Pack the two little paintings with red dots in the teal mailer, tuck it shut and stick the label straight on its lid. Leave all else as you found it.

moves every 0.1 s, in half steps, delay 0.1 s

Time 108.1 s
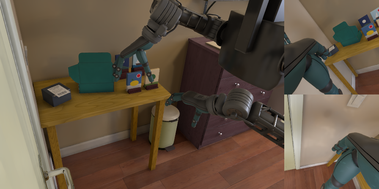C531 R495582409512597479403517519096t515488623i521606624m504606625r487607622e523545506 L540616413470591527567541439096t515512623i521394624m504394625r487393622e649611356

R550532459456512445500e476550527
R554522457451518437500e476558532
R552504460448524427500e475564539
R546486466446530416500e477574540
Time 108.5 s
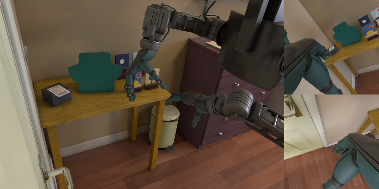C531 R507588399544573448420558514096t515488623i521606624m504606625r487607622e518555511 L540616413470591527567541439096t515512623i521394624m504394625r487393622e650611356

R530464474445536408500e479580544
R507446486448542400500e485584553
R479432502450546393500e491584559
R445428523451548385500e496586565
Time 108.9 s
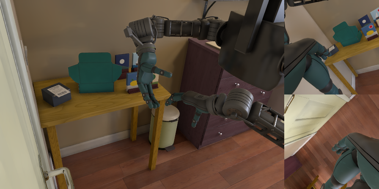C531 R514579392554510416476597496096t515488623i521606624m504606625r487607622e514571521 L540615413470591528567541439096t515512623i521394624m504394625r487393622e649611356

R412432546454550380500e504590571
R380440570457550375500e511582576
R357460593460550372500
R344484616460548372500
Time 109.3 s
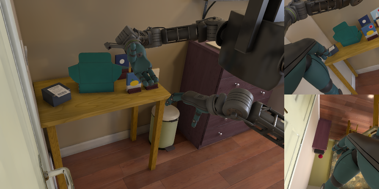C531 R495562401500452412551576458096t515488623i521606624m504606625r487607622e515589536 L540616413470591527567541439096t515512623i521394624m504394625r487393622e649611356

R340510635459546374500
R346536649459542377500
R356556658457540383500
R375572662457540387500 L500500500
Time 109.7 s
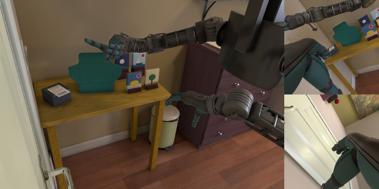C531 R458564430429465439566496425096t515488623i521606624m504606625r487607622e521602553 L540616413470591528567541439096t515512623i521394624m504394625r487393622e649611356

R400584662458538393500
R424590654459536401500
R444590644462534411500
R465586631464532419500
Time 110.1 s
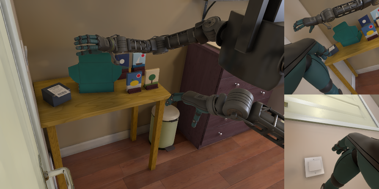C531 R435583465408520465515435425096t515488623i521606624m504606625r487607622e530609570 L540616413470591528567541439096t515512623i521394624m504394625r487393622e650611356

R481578618466532426500
R495570601471528433500e534500546
R504560586476526444500e530496538
R510552570480524452500e523492533
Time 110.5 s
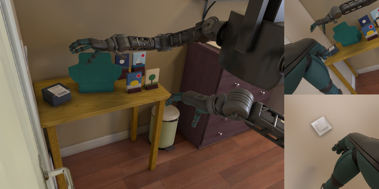C531 R431602492425561474459426447096t515488623i521606624m504606625r487607622e538609582 L540616413470591528567541439096t515512623i521394624m504394625r487393622e650611356

R512542557482520459500e519492528
R514532544487516466500e516492523
R513522534490512476500
R510516521494508484500
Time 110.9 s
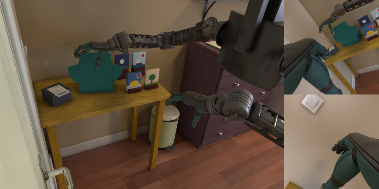C531 R434613505444578474430438465096t515488623i521606624m504606625r487607622e543607588 L540616413470591528567541439096t515512623i521394624m504394625r487393622e650611356

R506510512497506491500
hold
hold
hold
